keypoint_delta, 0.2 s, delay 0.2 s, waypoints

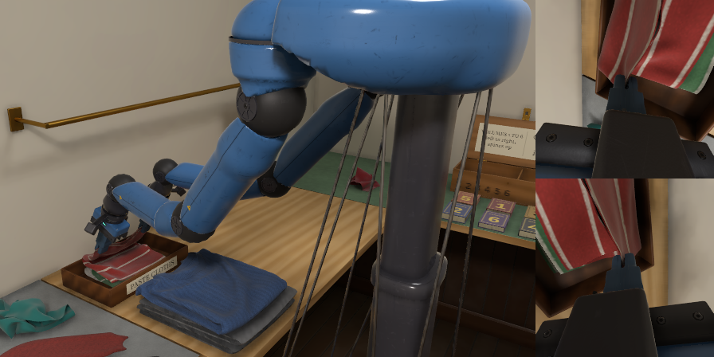R -364 658 1405, -39 89 25, -75 -46 48, 3. L -451 658 1267, -39 89 24, 75 46 -48, 3. Base. Camera 769, 1 33 94, 100 -2 0

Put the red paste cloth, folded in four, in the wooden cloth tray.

R526534484504502498510507494 L527535484502500498508505494 B500500501
